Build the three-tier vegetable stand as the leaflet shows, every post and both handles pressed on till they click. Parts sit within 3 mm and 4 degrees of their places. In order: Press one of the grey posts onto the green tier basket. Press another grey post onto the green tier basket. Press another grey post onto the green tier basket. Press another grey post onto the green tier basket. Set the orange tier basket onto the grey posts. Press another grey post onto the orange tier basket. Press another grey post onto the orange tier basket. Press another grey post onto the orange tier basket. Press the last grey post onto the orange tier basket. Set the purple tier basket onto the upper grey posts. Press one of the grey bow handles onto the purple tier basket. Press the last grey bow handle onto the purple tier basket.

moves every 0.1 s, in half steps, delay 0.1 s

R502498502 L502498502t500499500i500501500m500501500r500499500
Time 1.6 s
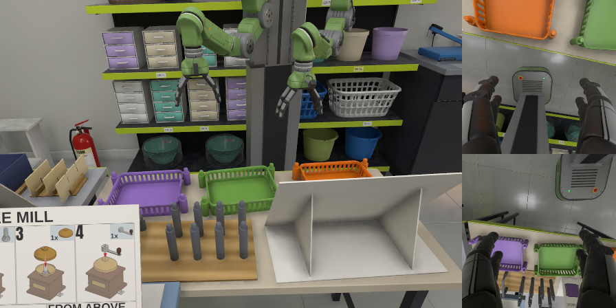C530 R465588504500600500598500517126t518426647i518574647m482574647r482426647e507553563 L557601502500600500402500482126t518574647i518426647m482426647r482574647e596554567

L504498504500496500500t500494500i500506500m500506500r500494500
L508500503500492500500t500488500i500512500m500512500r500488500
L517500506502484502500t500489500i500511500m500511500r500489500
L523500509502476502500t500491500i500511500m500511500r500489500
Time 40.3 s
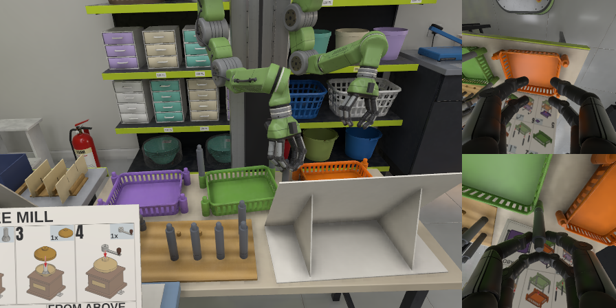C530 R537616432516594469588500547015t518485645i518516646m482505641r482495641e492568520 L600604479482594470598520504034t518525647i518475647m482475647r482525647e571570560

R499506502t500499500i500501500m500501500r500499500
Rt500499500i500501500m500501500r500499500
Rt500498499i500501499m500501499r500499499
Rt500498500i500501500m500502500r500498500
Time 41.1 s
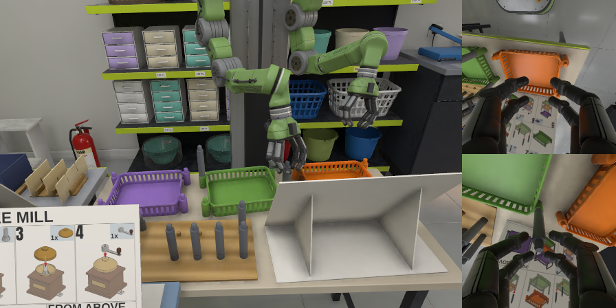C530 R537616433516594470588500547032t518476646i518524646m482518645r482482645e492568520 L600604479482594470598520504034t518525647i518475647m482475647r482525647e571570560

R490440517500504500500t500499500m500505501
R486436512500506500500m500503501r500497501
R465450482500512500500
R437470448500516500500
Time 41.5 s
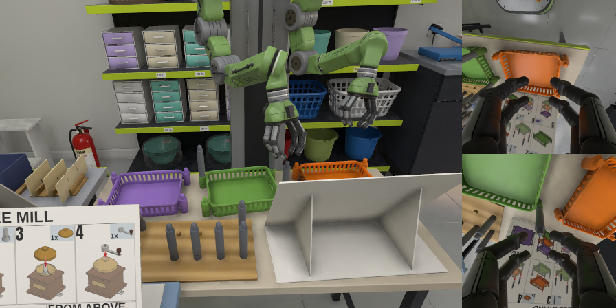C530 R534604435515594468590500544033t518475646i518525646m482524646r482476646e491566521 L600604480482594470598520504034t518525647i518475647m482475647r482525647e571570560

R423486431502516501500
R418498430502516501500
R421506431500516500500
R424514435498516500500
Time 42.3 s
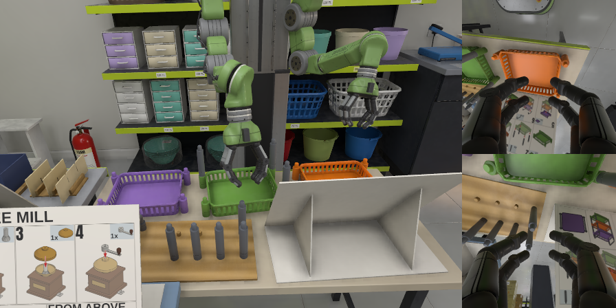C530 R502610407508594467598499521034t518475646i518525646m482525646r482475646e487562503 L600604480482594470598520504034t518525647i518475647m482475647r482525647e571570560

R490520492
R498504500498502500500
hold
hold
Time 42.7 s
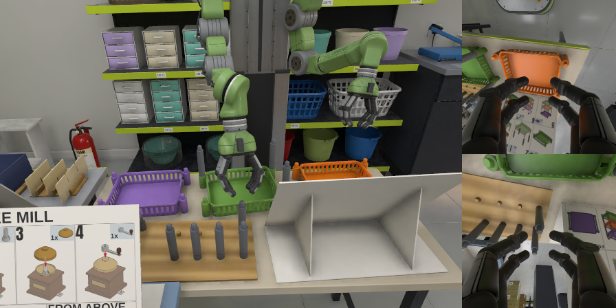C530 R500613405507594467598500519034t518475646i518525646m482525646r482475646e486562502 L600604479482594470598520504034t518525647i518475647m482475647r482525647e571570560

R505520495
R505540488t500502500i500498500m500498500r500502500
R504546484t500505499i500493499m500493499r500507499
R504544484t500502500i500499500m500499500r500502500
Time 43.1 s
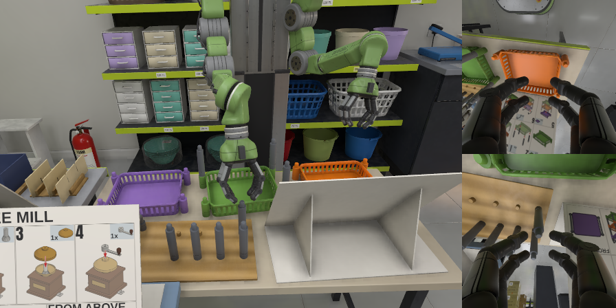C530 R501619403507594467598500519031t518476646i518524646m482524646r482476646e486562501 L600604480482594470598520504034t518525647i518475647m482475647r482525647e571570560

R503538489498500500500t500505500i500495500m500495500r500505500
R502530491t500510501i500491501m500491501r500509501
R501516496t500505499i500491498m500491498r500509498
R500504500t500515493i500476489m500476489r500524489
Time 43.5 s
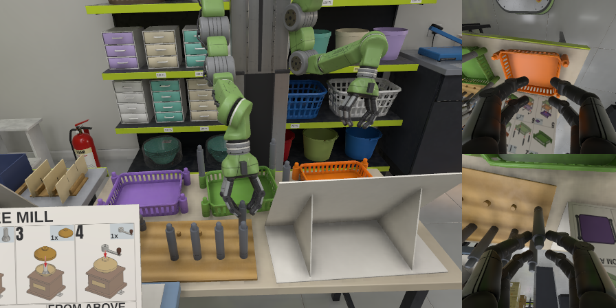C530 R501627400506594466598500519018t518483647i518518647m482516647r482484647e487561497 L600604479482594470598520504034t518525647i518475647m482475647r482525647e571570560

Rt500525486i500463478m500466479r500534479
Rt500529484i500462476m500469479r500531479
Rt500529484i500462476m500471481r500529481
hold
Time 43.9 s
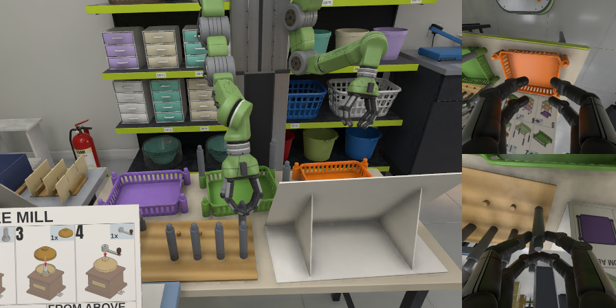C530 R501627400506594466598500519014t518484645i518515645m482505641r482495641e487561497 L600604480482594470598520504034t518525647i518475647m482475647r482525647e571570560

hold
R499476504
R492454508500502500500
R468450522500504500500
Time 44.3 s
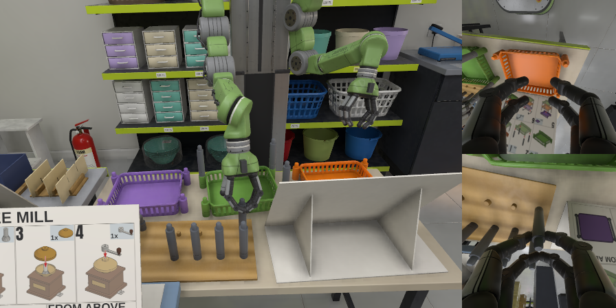C530 R501624400506594466598500519014t518485645i518515645m482505641r482495642e487562498 L600604479482594470598520504034t518525647i518475647m482475647r482525647e571570560

R446456538500508500500
R428460551500512500500
R420462557500512500500
R418464558502512500500
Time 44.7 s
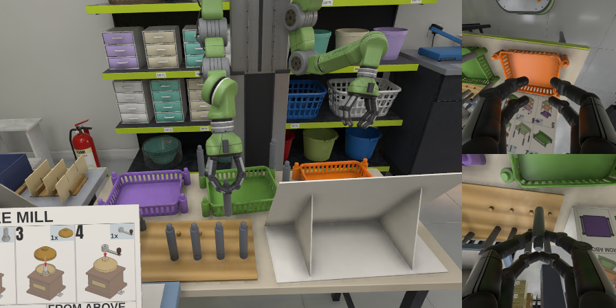C530 R489615409504594465599500512014t518485645i518515645m482505641r482495642e483564506 L600604480482594470598520504034t518525647i518475647m482475647r482525647e571570560

R424468552502510501500
R443486537500508502500
R465502523500506502500
R484504512
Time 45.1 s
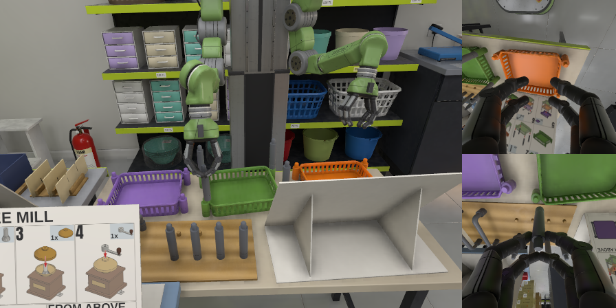C530 R475610418502594465600500506014t518485645i518515645m482505641r482495642e479567515 L600604480482594470598520504034t518525647i518475647m482475647r482525647e571570560

hold
hold
hold
R500502515
R498504525500500502500
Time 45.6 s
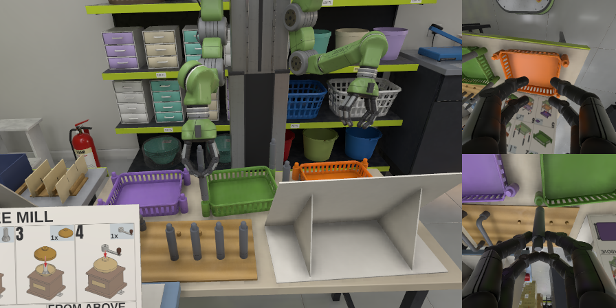C530 R474611419501594465600501505013t518485645i518515645m482505641r482495642e478567516 L600604479482594470598520504034t518525647i518475647m482475647r482525647e571570560

R499504521
R500504508
R500512502
R500516500
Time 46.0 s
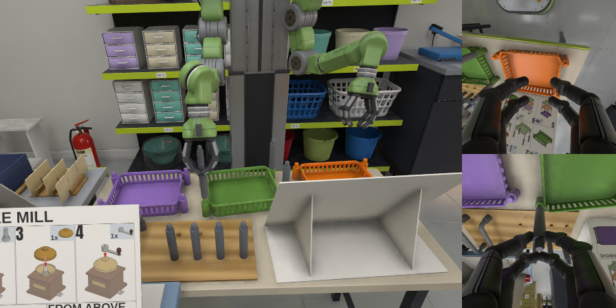C530 R473612423500594465600502505012t518486645i518514645m482505641r482495642e479568520 L600604480482594470598520504034t518525647i518475647m482475647r482525647e571570560

R500516502
R499514502
R499508504
hold
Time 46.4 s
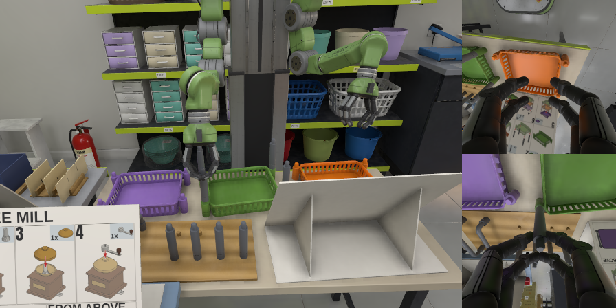C530 R473616422500594466600502505011t518487644i518514645m482505641r482495642e479569520 L600604479482594470598520504034t518525647i518475647m482475647r482525647e571570560

R500498502
hold
R500500500
R500504500
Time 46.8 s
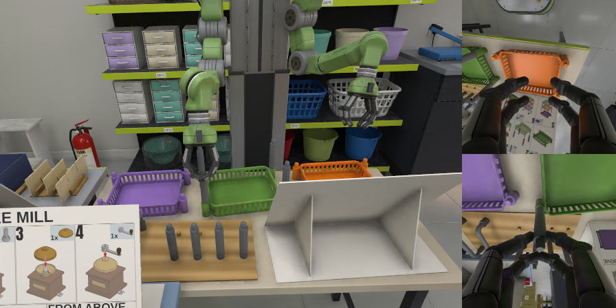C530 R473616423500594466600502505011t518487644i518514645m482505641r482495642e479569520 L600604480482594470598520504034t518525647i518475647m482475647r482525647e571570560

R500510502
R500512502
R500516502t500525486i500461475
R500520502
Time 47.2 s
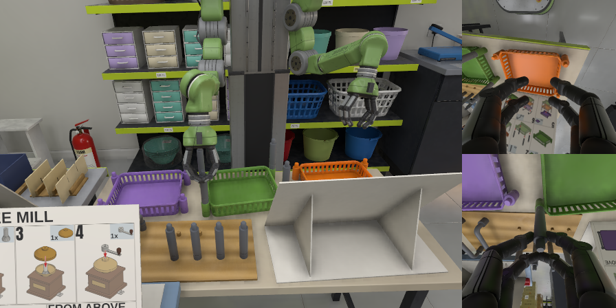C530 R473617422500594465600502505011t518487644i518515645m482505641r482495642e479569520 L600604480482594470598520504034t518525647i518475647m482475647r482525647e571570560

R501524504
R499528504
R499530504
hold
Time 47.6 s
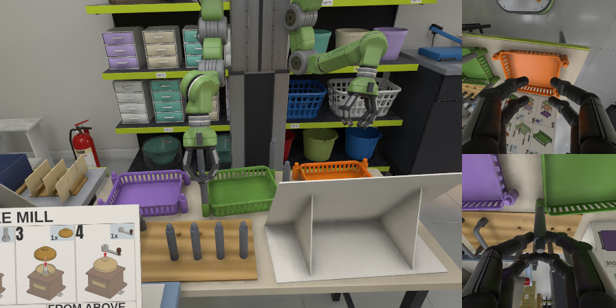C530 R473618422500594465600502505011t518487644i518515645m482505641r482495642e479569520 L600604480482594470598520504034t518525647i518475647m482475647r482525647e571570560

R501530504
hold
hold
R499514504
R500500506
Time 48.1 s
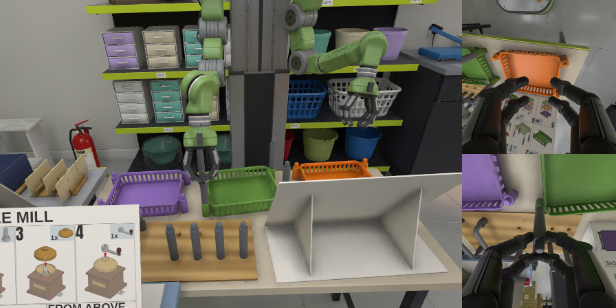C530 R473618422500594465600502505012t518486644i518515645m482505641r482495642e479569519 L600604480482594470598520504034t518525647i518475647m482475647r482525647e571570560

R499492502
R500488500
hold
hold
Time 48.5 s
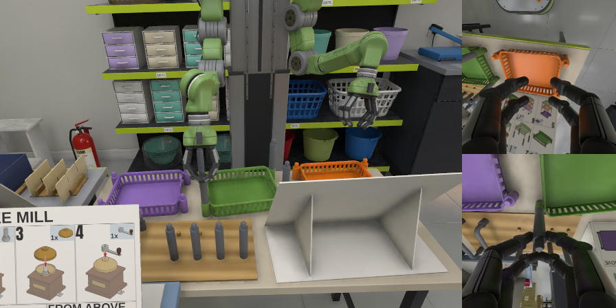C530 R473617422500594466600502505013t518486644i518515645m482505641r482495642e479569520 L600604479482594470598520504034t518525647i518475647m482475647r482525647e571570560

hold
hold
hold
R500504502t500515494i500477490m500485492r500516492
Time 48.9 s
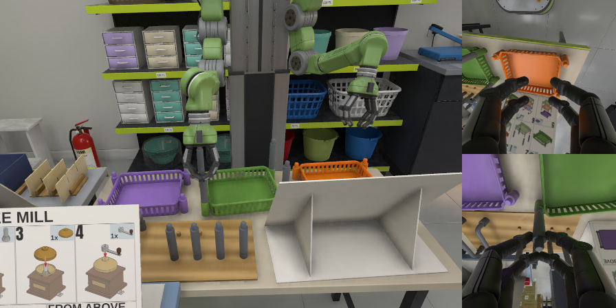C530 R473616423500594466600502505014t518485645i518516646m482505641r482495642e479569520 L600604480482594470598520504034t518525647i518475647m482475647r482525647e571570560

R499508502t500501500i500499500m500499500r500501500
Rt500499500i500501500m500501500r500499500
R501502504t500499499
Rt500499499i500501499m500501499r500499499
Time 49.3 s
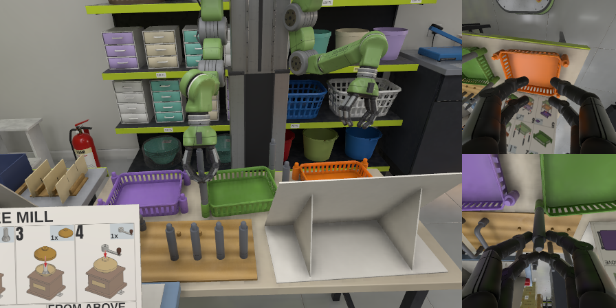C530 R473617422500594466600502505018t518483646i518518647m482507643r482493643e479569520 L600604479482594470598520504034t518525647i518475647m482475647r482525647e571570560

Rt500498500i500502500m500502500r500498500
R500498502t500493501i500507500m500512502r500488502
R499494504t500491501i500506500m500514503r500486503
R500478508t500494501i500504500m500513503r500487503
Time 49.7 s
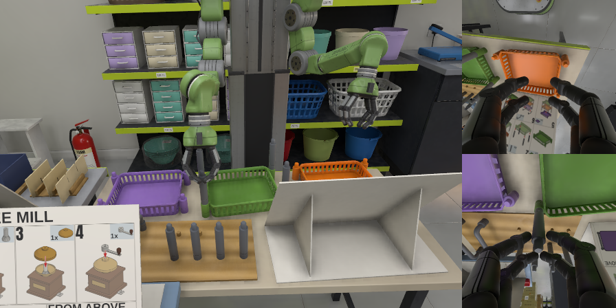C530 R473617423500594466600502505025t518480645i518521646m482510643r482490643e479569520 L600604479482594470598520504034t518525647i518475647m482475647r482525647e571570560

R500462515t500499500m500508502r500492502
R503450520501500498500t500501500
R510446524503500495500m500503501
R532450529504500491500t500500501r500498501
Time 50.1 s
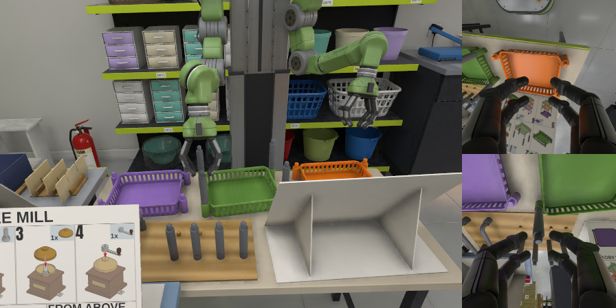C530 R474610425501594466600501505033t518475646i518524646m482523646r482477646e479568522 L600604480482594470598520504034t518525647i518475647m482475647r482525647e571570560

R554460534505500486500
R567486539505500486500
R572514540505500486500
R557544531504500484500
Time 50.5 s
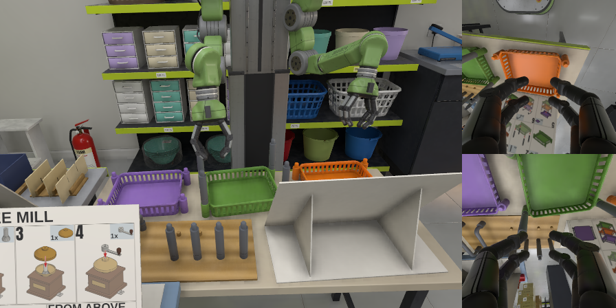C530 R484603432508594468600493505033t518475647i518524646m482525646r482475647e480567525 L600604480482594470598520504034t518525647i518475647m482475647r482525647e571570560

R536562522504500483500
R520554514503500487500
R510536508502500491500
R505518505
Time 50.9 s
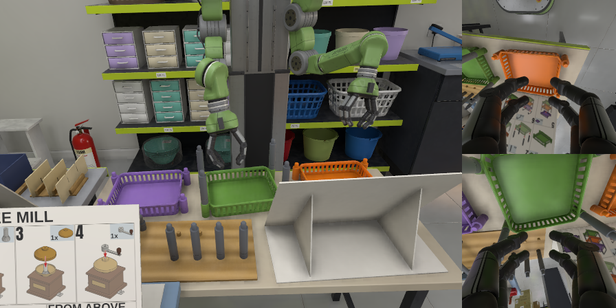C530 R493613437518594471598482504033t518475647i518524646m482525646r482475647e481571531 L600604480482594470598520504034t518525647i518475647m482475647r482525647e571570560

hold
hold
hold
R499504502 L500504502
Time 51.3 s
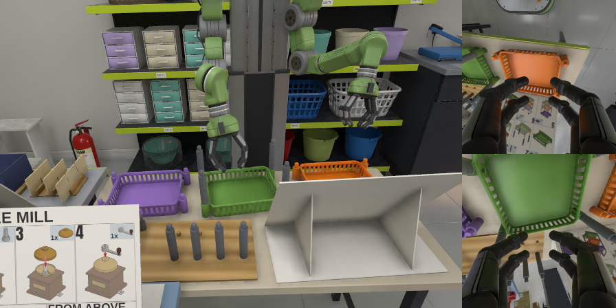C530 R494616437520594471598480504033t518475647i518524646m482525646r482475647e481571531 L600604479482594470598520504034t518525647i518475647m482475647r482525647e571570560

R499516502e500516500 L499516502e500516500
R499532502e500534500 L499532502e500536500
R500546502e500550500 L500546502e502550500
R500550502e500552500 L500550500e500550500
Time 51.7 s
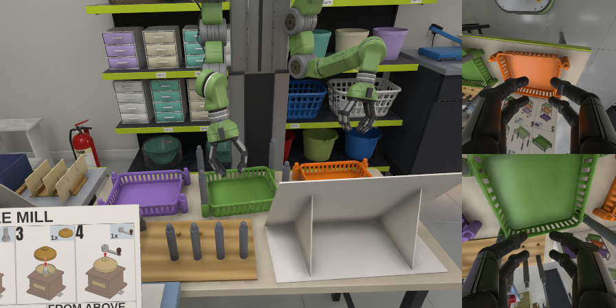C530 R494621438520594471598480504033t518475647i518524646m482525646r482475647e481575531 L600610480482594470598520504034t518525647i518475647m482475647r482525647e571574560

R500548500e500548500 L500548500e500548500
R500538500e500544498 L499540502e500544500
R500524502e500530500 L501526504e500532500
hold
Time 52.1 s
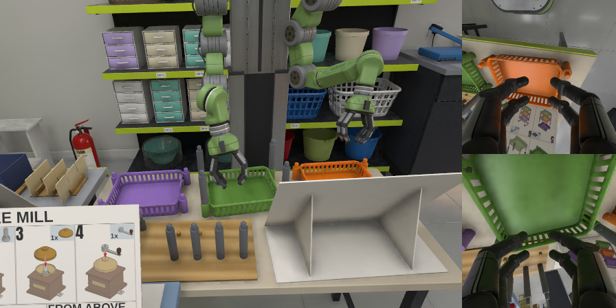C530 R494631437520594471598480504033t518475647i518524646m482525646r482475647e481586531 L600620479482594470598520504034t518525647i518475647m482475647r482525647e571585560

hold
hold
hold
L498500500
R505500503 L501502496502500500500
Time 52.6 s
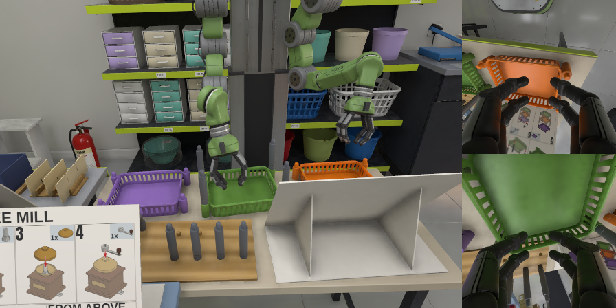C530 R494632438520594471598480504033t518475647i518524646m482525646r482475647e481587531 L600620480482594470598520504034t518525647i518475647m482475647r482525647e571586560

R523498509502498501500 L510506481507500496500
R545496514507498502500 L520512464514500490500
R570494517509498502500 L528518446521502486500
R588494523513498503500 L532520432527502485500
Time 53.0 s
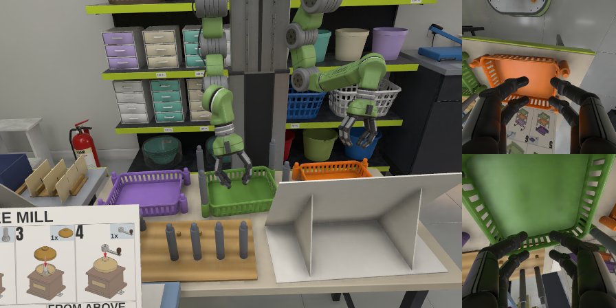C530 R499631439519595474598481504033t518475647i518524646m482525646r482475647e481587531 L602622475486596475599516505034t518525647i518475647m482475647r482525647e576587554

R595494526516496504500 L535522425527500483500
R597494525514496505500 L532522432523500484500
R598492527513496503500 L522522455517500487500
R598490529513496501500 L511518477511500493500
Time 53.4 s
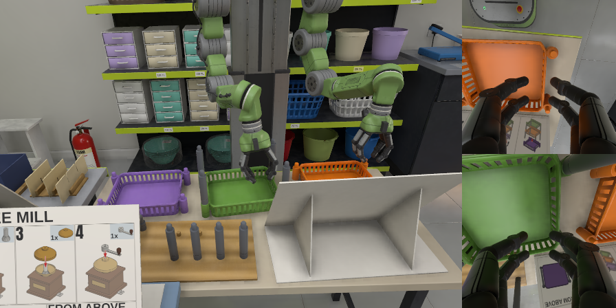C530 R520630444516597483599485505033t518475647i518524646m482525646r482475647e486585527 L610627460497600495600504506034t518525647i518475647m482475647r482525647e585584533

R596492529513496503500 L504508493
R596492529513498503500 L500500502
R593492526513498503500
R582496523513496501500
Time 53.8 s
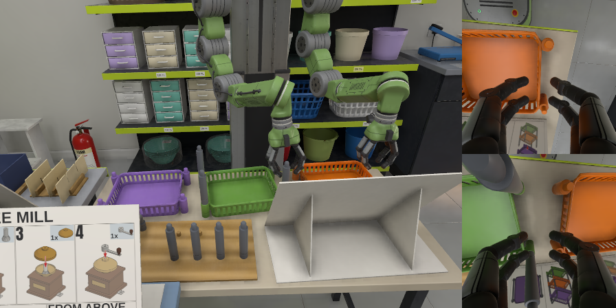C530 R541629450513599493599487505033t518475647i518524646m482525646r482475647e494582520 L612630457500600501600500506034t518525647i518475647m482475647r482525647e586584528

R558504516508496500500
R532510511504498501500
R510506506502500500500
hold
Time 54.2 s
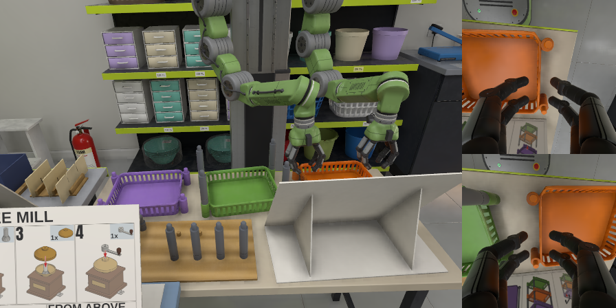C530 R555630454511599500599489507033t518475647i518524646m482525646r482475647e502580515 L612630457500600500600500506034t518525647i518475647m482475647r482525647e586584528

R496498501
hold
hold
R502520501 L500520500
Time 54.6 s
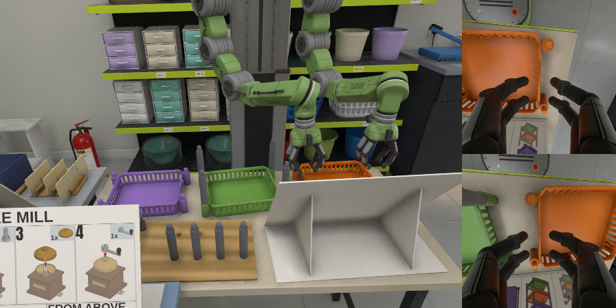C530 R555630454512599500599488506033t518475647i518524646m482525646r482475647e502580515 L612630457500600500600500506034t518525647i518475647m482475647r482525647e586584528

R504538501t500504500i500498501m500498501r500503500 L500540502t500497500i500503500m500503500r500497500
R504544501t500506500i500496501m500496501r500506500 L499544502t500494500i500505500m500505500r500495500
R502542501t500506500i500496500m500495500 L499542502i500505500m500505500r500495500
R502540501t500506500i500494500m500494500r500506500 L498538500t500494500i500505500m500505500r500495500
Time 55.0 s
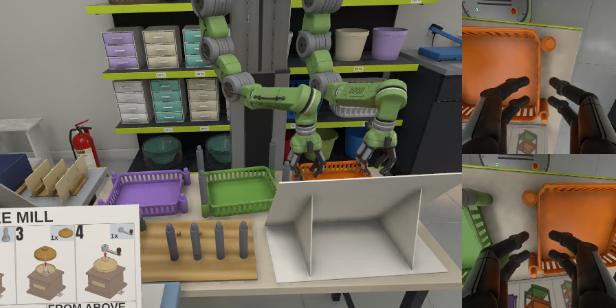C530 R556637454511599501599489506029t518478647i518523647m482524647r482477647e502581515 L612637457500600501600500506029t518522647i518478647m482478647r482522647e586586529

R502532501t500506500i500494500m500494500r500506500 L498530500t500494500i500505500m500505500r500495500
R500516502t500506500i500495500m500494500r500506500 L497516503t500494500i500505500m500505500r500495500
Rt500506500i500494500m500494500r500506500 Lt500494500i500505500m500505500r500495500
Rt500506500i500494500m500494500r500506500 L499498502t500494500i500505500m500505500r500495500
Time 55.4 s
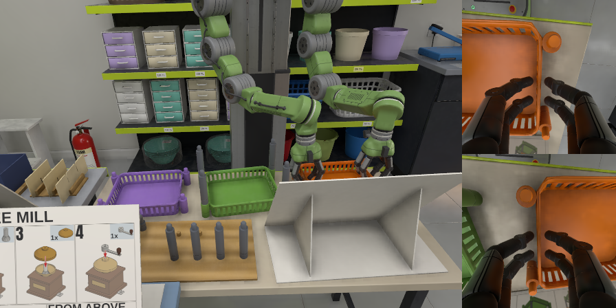C530 R557644454511599501599489506014t518486647i518517647m482517647r482484647e502582515 L612644457500600500600500506015t518515647i518484647m482484647r482516647e586587529

Rt500506500i500494500m500494500r500506500 Lt500494500i500505500m500505500r500495500
Rt500506500i500494500m500494500r500506500 Lt500494500i500505500m500505500r500495500
Ri500494500m500493500r500506500 Lt500495500i500505500m500505500r500495500
Rt500502499i500498499m500497499r500502499 Li500503500m500501500r500495500
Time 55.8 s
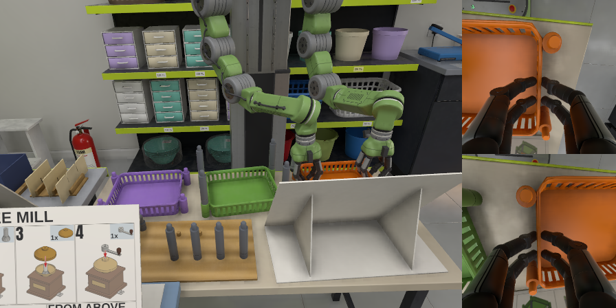C530 R557644454512599500599488506001t518493647i518510647m482510647r482491647e502582515 L612644457500600500600500506002t518507647i518489647m482489647r482511647e586587530

Rt500513493i500482491m500482490r500517491 Lt500498499i500502499m500502499
Rt500523485i500468479m500467478r500531479 Lt500487493i500518491m500518491r500484492
Rt500530479i500459469m500459468r500539469 Lt500477486i500533480m500533480r500471481
Rt500529480i500460470m500460469r500538471 Lt500470479i500542469m500542469r500463470
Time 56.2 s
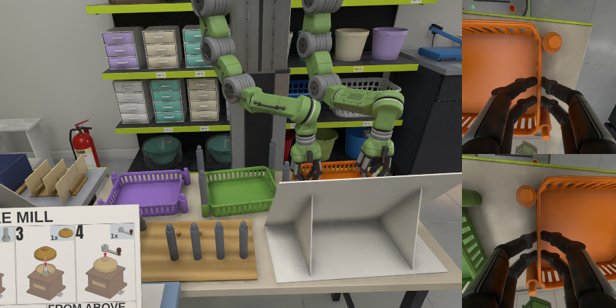C530 R557644454512599501599488506000t518495646i518508646m482508647r482495646e502582515 L612644457500600500600500506000t518505647i518490647m482490647r482505646e586587530

Rt500528481m500460470r500537472 Lt500471480m500540471r500464472
R497498503 L499496502i500540470
Rr500537473 Li500540471
R496498501 L499496502500500498500
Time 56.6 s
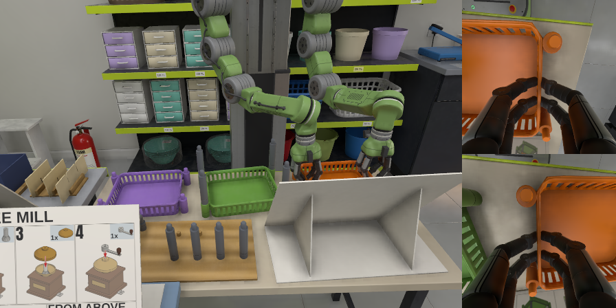C530 R557644454512599500599488507000t518496646i518508646m482507646r482495645e502582515 L612644457499600500600501506000t518504646i518492646m482492646r482504645e586587530

hold
hold
R497476513500506500500 L499476502500506500500
R498452523500512500500 L499452502500512500500
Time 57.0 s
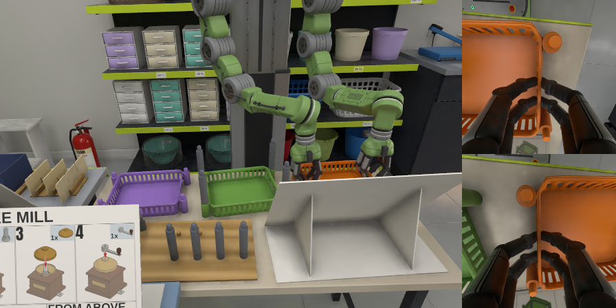C530 R556643454512599501599488506000t518496646i518508646m482507646r482495645e502582515 L612643457500600500600500505000t518504646i518492646m482492646r482504645e586587530

R498436533500518500500 L499434502500516500500
R499428544500522500500 L499428502500520500500
R500428549502524500500 L499428502500524500500
R504432549502524501500 L500432500502524500500
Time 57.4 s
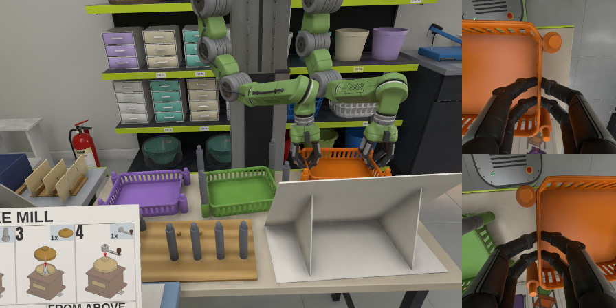C530 R557629462512599498599487493000t518496646i518508646m482507646r482495645e500582520 L612629458500600500600500492000t518504646i518492646m482492646r482504645e586584529

R504444540502522501500 L500444500502520500500
R503460530502516501500 L500458500500516500500
R502478516 L500476500
hold
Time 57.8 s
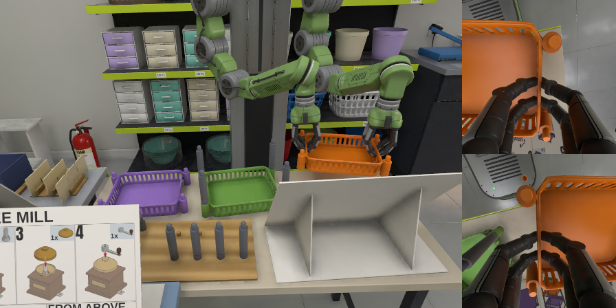C530 R558619469512599497597488479000t518496646i518508646m482507646r482495645e499581524 L612619457499600500598500478000t518504646i518492646m482492646r482504645e587579527

R498498500500502500500
hold
hold
R497498503r500536474 Li500540470r500465473
R497490503e500490500 L499490502e500490498
